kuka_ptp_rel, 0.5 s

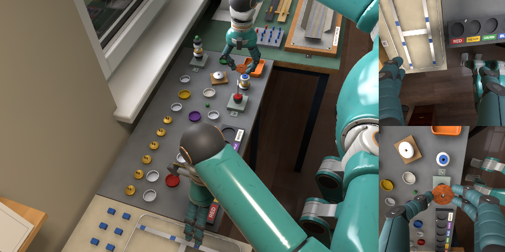R joints 129 47 -68 99 104 -100 -112, 477 -22 145, 0 0 -100, -97 -25 0, 29, tips 0 -22 145, 12 24 147, -12 24 146. L joints -51 92 103 115 111 -104 115, 331 460 175, 0 0 -100, 0 -100 0, 126, tips 0 75 145, 12 -74 147, -12 -74 147. Torso joints 305. Base. Camera 154 717 834, 39 -51 -77, -86 -50 -11

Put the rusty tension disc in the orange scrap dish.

R: PTP_REL {A1 -2.82, A2 9.98, A3 0.77, A4 4.97, A5 0.65, A6 -0.13, A7 13.60}
R: GRIP(14.3)
